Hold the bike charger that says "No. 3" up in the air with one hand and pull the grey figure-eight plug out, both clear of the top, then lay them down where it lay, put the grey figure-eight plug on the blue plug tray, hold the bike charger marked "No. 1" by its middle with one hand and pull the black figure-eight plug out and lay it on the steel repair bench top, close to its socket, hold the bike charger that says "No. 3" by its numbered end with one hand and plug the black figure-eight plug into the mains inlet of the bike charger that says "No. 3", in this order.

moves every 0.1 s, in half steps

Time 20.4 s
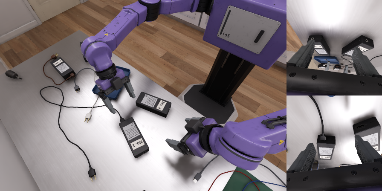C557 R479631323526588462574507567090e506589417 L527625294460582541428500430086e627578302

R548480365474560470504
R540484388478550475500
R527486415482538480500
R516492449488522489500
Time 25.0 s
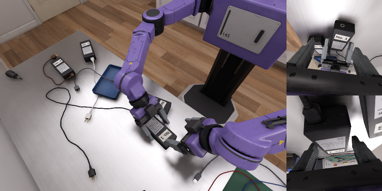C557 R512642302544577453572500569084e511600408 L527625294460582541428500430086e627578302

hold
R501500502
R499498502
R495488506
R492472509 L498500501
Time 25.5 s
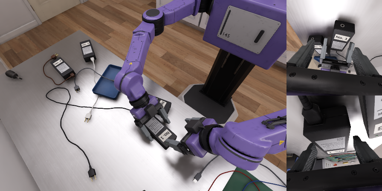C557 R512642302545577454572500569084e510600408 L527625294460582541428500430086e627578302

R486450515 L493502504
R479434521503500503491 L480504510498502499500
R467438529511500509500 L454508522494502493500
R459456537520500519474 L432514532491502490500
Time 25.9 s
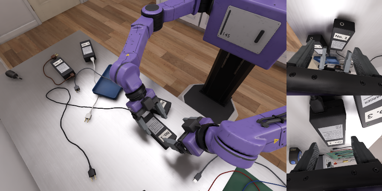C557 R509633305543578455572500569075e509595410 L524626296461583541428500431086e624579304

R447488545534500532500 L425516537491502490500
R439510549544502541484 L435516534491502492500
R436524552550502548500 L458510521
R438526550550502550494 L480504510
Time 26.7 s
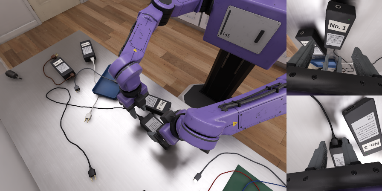C557 R492636319507599492573500568036e517583402 L512628301466586537427500432086e608583315

hold
R500500500501500502500
hold
hold
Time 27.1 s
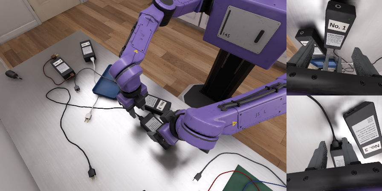C557 R492636319506600494573500569036e518583401 L512628301466586537427500432086e608583315

hold
L499510502
L495526506
L491548511
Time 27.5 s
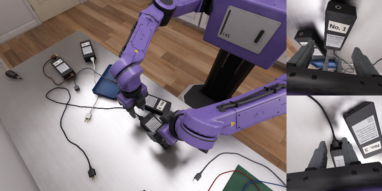C557 R492636319505600494573500569036e518583401 L512631302466586537427500432086e608584315

L487564514
L487566514
L489558512498498501500
L492540509
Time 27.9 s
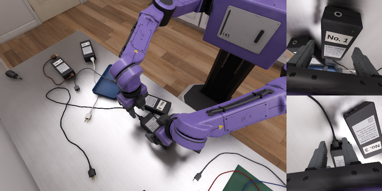C557 R492636319505600494573500569036e518583401 L510641304466587537427500432086e607588315

L495526506
L499514502500500500500
L498506501
hold
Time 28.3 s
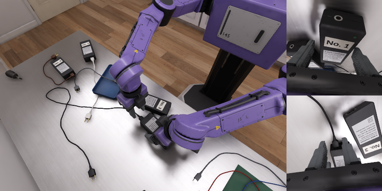C557 R492636319505600494573500569036e518583401 L509643305466587536427500432086e606589315

hold
hold
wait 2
L500500500500500500460
L500500500500500500460
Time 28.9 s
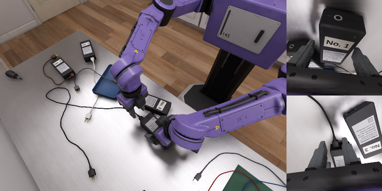C557 R492636319505600494573500569036e518583401 L509643305466587536427500432085e606589316

L500500500500500500460
L500500500500500500461
hold
L500500500500500500490
L500500500500500500490
L500500500500500500490
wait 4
R503512497
R507526494
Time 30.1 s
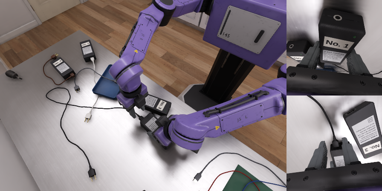C557 R492636319505600494573500569036e518583401 L509643305466587536427500432060e606589316

R512542490
R512550490499500498500
R512544490
R507532494
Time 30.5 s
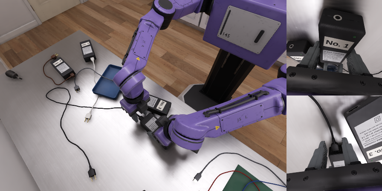C557 R494643318506600494573500569036e518587400 L509643305466587536427500432060e606589316

R505518496
hold
hold
hold
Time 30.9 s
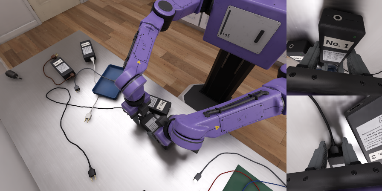C557 R494646317506600494573500569036e518588400 L509643305466587536427500432060e606589316

R500500500500500500464
hold
hold
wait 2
R497500503
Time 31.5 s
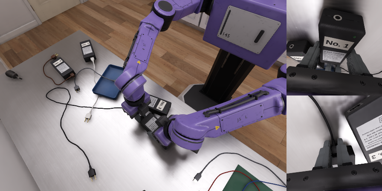C557 R494646317506600494573500569017e518588400 L509643305466587537427500432060e606589316

R495500506501500502500
R490500509
R486500515503500503500
R480500518
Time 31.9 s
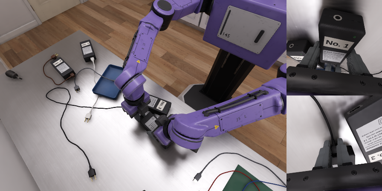C557 R494646318506600494573500569017e517588401 L509643305466587537427500432060e606589316

R477500521504500505500
R473500522 L506500492
R470500526506502507500
R467500529
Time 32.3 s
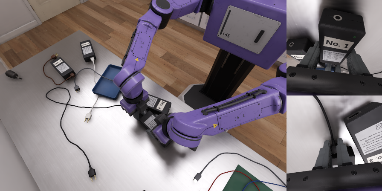C557 R492645320506600494572500569017e516587402 L508643307465586537427500432060e605590316

R463500532
R466500527 L508500485
R486500515
R490500509
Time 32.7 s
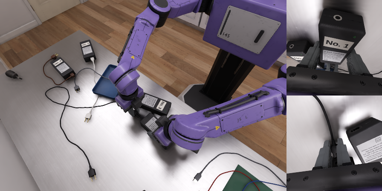C557 R487645324503600496573500568017e514587405 L509643305466586537427500432060e606589316

R495500506
hold
hold
hold
R498500499500492500500
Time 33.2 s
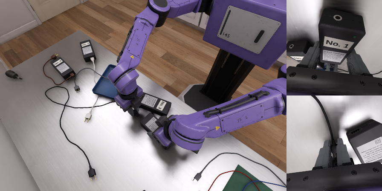C557 R487645324503600496573500568017e514587405 L509643305466587537427500432060e606589316

R493500496500486500500
R488506493499478498500
R484510494499478498500
R488514495499482498500
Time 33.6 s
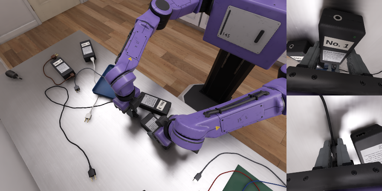C557 R485647324505600497565499576017e516588403 L509643305466586537427500432060e606589316

R493514498
R498510499
hold
hold
hold
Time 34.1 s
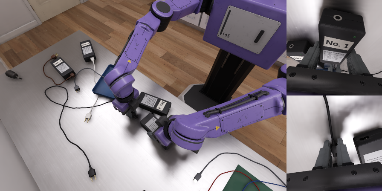C557 R484648323505600497563499578017e516589402 L509643305466587537427500432060e606589316

R500500500500500500517 L500500500500500500524
hold
hold
hold
R500492500 L502492499
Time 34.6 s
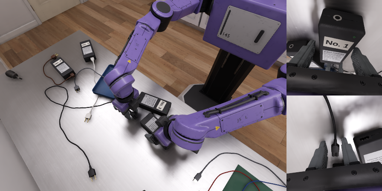C557 R484648323505600497562499578034e516590401 L509643305466586537427500432084e606590316

R500480500 L505482496e507496494
R500462500 L508460493e510486493
R502446501 L515434487e512474492
R502446501 L516422485e511468495
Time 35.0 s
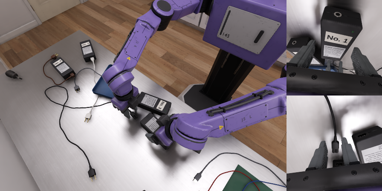C557 R484644323505600497562499578034e517588401 L510638303466586537427500431084e607588315

R501458502 L515428487
R500478500 L510450491
L505474494
hold
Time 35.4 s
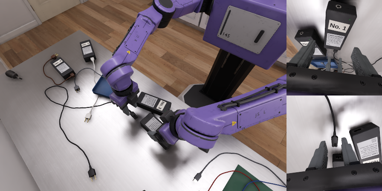C557 R484638323505600497562500578034e518585401 L512629302466586536427500431084e608584314

R500500500
hold
hold
hold
R501506502501506502500 L505500515498494499500
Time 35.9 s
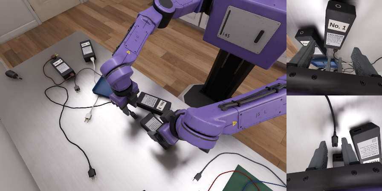C557 R484638323505600497563499578034e518585401 L512628302466586537427500432084e608584315

R499512504501512504500 L510498533497486497496
R498524507504520505500 L519498563496474495500
R498532507504526505500 L526498588496464493497
R499540504504524505500 L533500605495456491500
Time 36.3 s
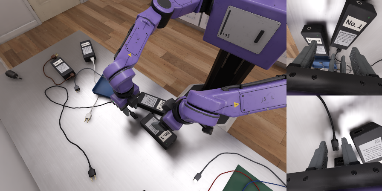C557 R484642324502600498571500570034e517586402 L515628312463588529438500421076e616575311

R502540501501518504500 L533500605493456492500
R504534499501510502500 L529500585496466493500
R503524497 L520502561496476495500
R501514498 L512502532
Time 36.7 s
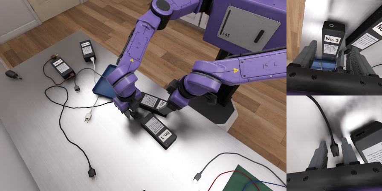C557 R484648324501600499575500566034e516588402 L519628325462590519455499411076e622561314

hold
hold
hold
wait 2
R500500500500500500466
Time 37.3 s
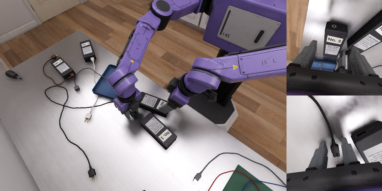C557 R485648324501600499575500566034e516589402 L520628326462591518456500410076e623559315

hold
hold
hold
R502498499 L500502500
R500486500 L498512501
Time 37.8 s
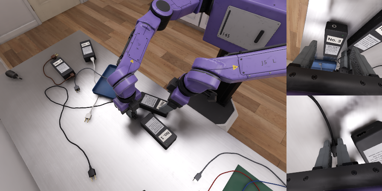C557 R484648324501600499575500566017e516589402 L520628326462591518456500410076e622559315

R499472504500498500500 L494526502
R497446511500494500500 L491546505e484524494
R496426520498488499500 L487562506
R489420534497480497500 L486566508
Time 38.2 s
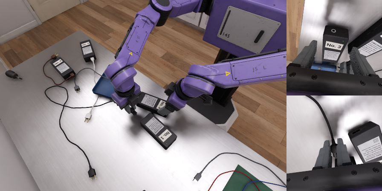C557 R484639326501600498572501569017e515585404 L518636327462591519456500410076e620563314

R484432551496470495500 L488560508
R479462569496462493500 L492544507500500500500
R478496575493456492500 L495528504
R481532570496460493500 L496514501
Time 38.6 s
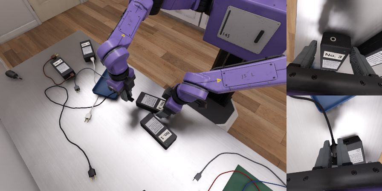C557 R481633336505600495556501583017e509579415 L517643328462591519456500410076e617566314

R487558554496466493500 L498506501500500500497
R496566535499478496500
R505560517497486497500 L500500500500500500460
R512540505 L500500500500500500460
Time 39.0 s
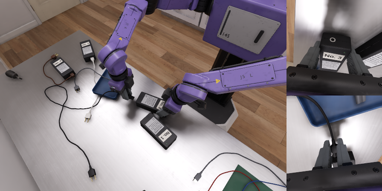C557 R480642342508600495545501589017e504583423 L516644328462591519456500410059e617567314

R512522499 L502500499500500500490
R510508497 L502500499500500500490
L502500499500500500490
hold
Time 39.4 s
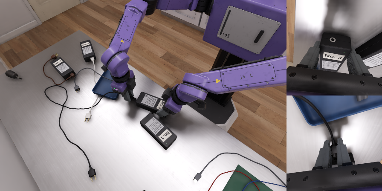C557 R482645342508599494544502590017e504584424 L517644328462591519456500410060e617567314

hold
L500500500
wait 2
R504500499
R507500496502498501500
R511498495
R514498492
